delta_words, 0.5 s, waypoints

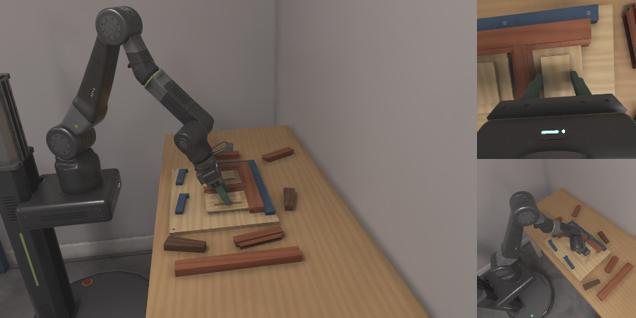R -59 615 1042, 42 91 5, 13 0 -99, 57. Base. Camera 655, -1 43 91, 100 3 0

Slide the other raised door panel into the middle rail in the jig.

R left 3 down 1 away 19 tipaway 0 close 15 B500500500
